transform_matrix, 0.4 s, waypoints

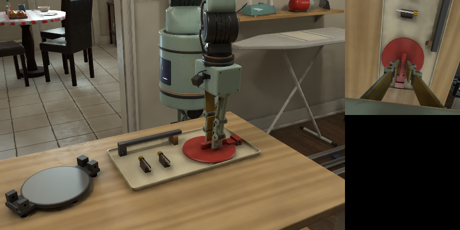R 266 628 42, 0 0 -100, 1 -100 0, 24. Camera 808 1423 538, -41 -82 -40, -89 45 0
matrix: 1.000 0.010 -0.002 0.266 0.010 -1.000 -0.005 0.628 -0.002 0.005 -1.000 0.042; gripper: 0.024

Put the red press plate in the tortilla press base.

matrix: 1.000 0.010 -0.001 0.266 0.010 -1.000 -0.002 0.628 -0.001 0.002 -1.000 0.040; gripper: 0.000
